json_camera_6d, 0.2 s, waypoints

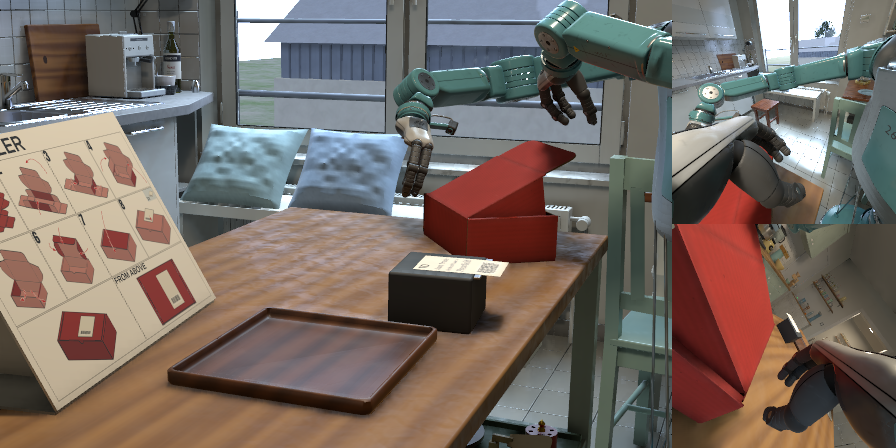R 133 -63 1759, -23 97 -4, 9 -2 -100, 42, tips 15 18 124, 21 75 125, 4 76 125. L 416 -185 1675, 53 73 43, 45 19 -87, 43, tips 15 -18 124, 21 -76 126, 4 -76 125. Base. Camera 1253, 0 -98 -21
{"right": {"position": [0.133, -0.063, 1.759], "rotation": [0.970, 0.230, 0.082, 0.089, -0.022, -0.996], "gripper": 0.042, "thumb": [0.015, 0.018, 0.124], "index": [0.021, 0.075, 0.125], "middle": [0.004, 0.076, 0.125]}, "left": {"position": [0.416, -0.185, 1.675], "rotation": [0.715, -0.661, 0.228, 0.451, 0.187, -0.872], "gripper": 0.043, "thumb": [0.015, -0.018, 0.124], "index": [0.021, -0.076, 0.126], "middle": [0.004, -0.076, 0.125]}, "base": [0.000, 0.000, 0.000]}

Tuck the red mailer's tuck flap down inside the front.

{"right": {"position": [0.140, -0.053, 1.749], "rotation": [0.974, 0.212, 0.082, 0.085, -0.006, -0.996], "gripper": 0.042, "thumb": [0.015, 0.018, 0.124], "index": [0.021, 0.076, 0.125], "middle": [0.004, 0.076, 0.125]}, "left": {"position": [0.418, -0.172, 1.680], "rotation": [0.735, -0.632, 0.244, 0.451, 0.187, -0.872], "gripper": 0.044, "thumb": [0.015, -0.018, 0.124], "index": [0.022, -0.076, 0.125], "middle": [0.004, -0.076, 0.125]}, "base": [0.000, 0.000, 0.000]}
